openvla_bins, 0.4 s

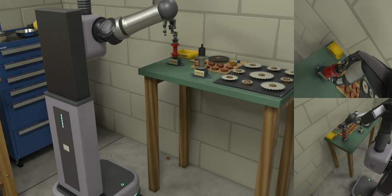R 123 -367 1776, 3 92 38, 65 -31 69, 32, tips 12 7 104, 12 67 105, 5 37 63, -8 34 56. Base. Camera 1390, -3 -92 -38

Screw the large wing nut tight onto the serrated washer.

149 133 114 128 128 128 108 128 128 128 128 131 128 128 128 128 128 128 128 128 128 128
